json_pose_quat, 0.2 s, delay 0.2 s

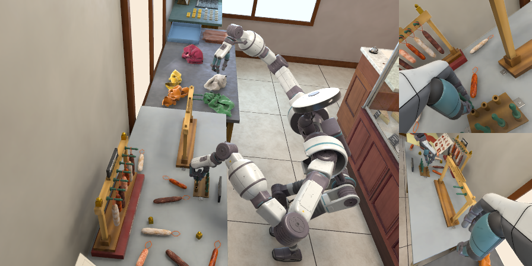R 657 -454 345, 0 0 -100, 70 72 0, 37, tips 22 29 153, 30 87 155, 6 86 154. L 739 295 101, 4 2 -100, -100 2 -4, 0, tips 21 -46 153, 24 -69 155, 9 -54 85. Base. Camera 758 1468 1332, 0 -78 -62, -100 -6 8
{"right": {"position": [0.657, -0.454, 0.345], "rotation": [0.000, -0.375, -0.927, 0.000], "gripper": 0.037, "thumb": [0.022, 0.029, 0.153], "index": [0.030, 0.087, 0.155], "middle": [0.006, 0.086, 0.154]}, "left": {"position": [0.739, 0.295, 0.101], "rotation": [0.020, -0.701, 0.713, -0.008], "gripper": 0.000, "thumb": [0.021, -0.046, 0.153], "index": [0.024, -0.069, 0.155], "middle": [0.009, -0.054, 0.085]}, "base": [0.000, 0.000, 0.000]}

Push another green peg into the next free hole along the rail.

{"left": {"position": [0.746, 0.213, 0.134], "rotation": [0.140, -0.656, 0.739, -0.057], "thumb": [0.022, -0.059, 0.149], "index": [0.026, -0.056, 0.151], "middle": [0.009, -0.054, 0.081]}}
